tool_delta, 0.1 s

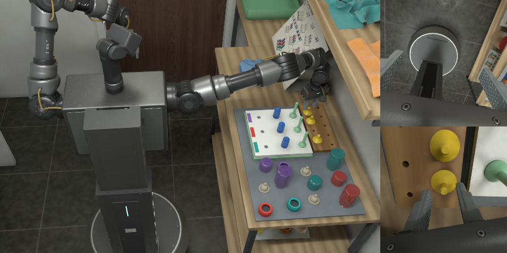R 582 1387 1307, 0 100 0, -94 0 -33, 36. L -262 1172 1384, 0 100 0, 100 0 9, 110. Base. Camera 1458, 2 76 64, 100 -2 0

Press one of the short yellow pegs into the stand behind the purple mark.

R501500515500500500494 L500501500 B500500500
